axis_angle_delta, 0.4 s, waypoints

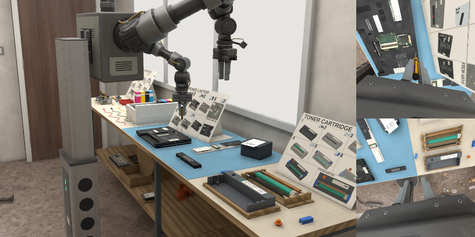R 448 -291 1242, 0 0 -100, -1 -100 0, 30. L 561 268 956, 0 0 -100, 91 -42 0, 14. Base. Camera -498 -1609 1457, 47 85 -24, 88 -48 0

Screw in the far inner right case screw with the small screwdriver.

right position: 0.1 0.0 -0.1; rotation: -0.09 1.00 -0.03 0.1
left position: -0.3 0.1 -0.3; rotation: 0.00 0.00 -1.00 56.0; gripper: 0.0
base: 0.0 0.0 -0.1
